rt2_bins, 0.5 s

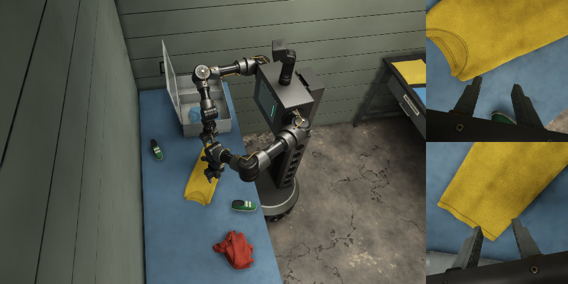R 471 -41 131, 0 0 -100, 97 26 0, 45. L 520 214 132, 0 -1 -100, -97 -26 0, 45. Base. Camera 830 1129 1772, -19 -57 -80, -95 31 0

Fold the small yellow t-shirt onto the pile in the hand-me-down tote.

0 128 128 123 128 128 128 152 128 128 122 128 128 128 150 128 128 128
